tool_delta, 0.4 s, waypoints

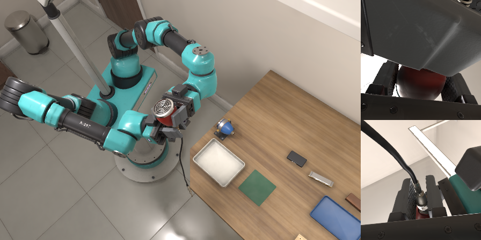R -139 806 404, 87 -37 -33, 37 5 93, 18. L -161 734 412, -54 -33 -77, 84 -22 -49, 60. Camera 1396, -14 87 47, 99 16 0

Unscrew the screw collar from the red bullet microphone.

R514497522499498499482 L473502481498500500490
